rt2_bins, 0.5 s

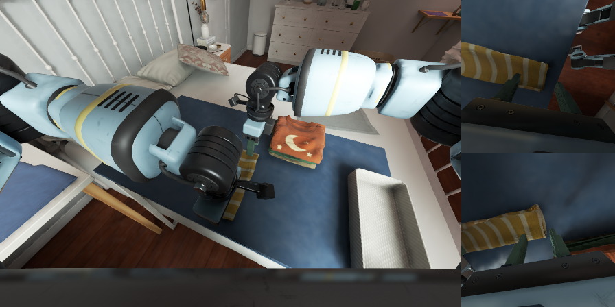R 543 -73 851, -6 2 -100, 90 -42 -6, 45. L 347 20 853, 5 -2 -100, -91 40 -6, 70. Base. Head 0 52. Camera 212 0 1231, 62 0 -78, 0 -100 0

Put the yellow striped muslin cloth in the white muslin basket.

0 134 132 128 129 129 128 152 125 135 128 128 126 128 92 128 128 128 128 128
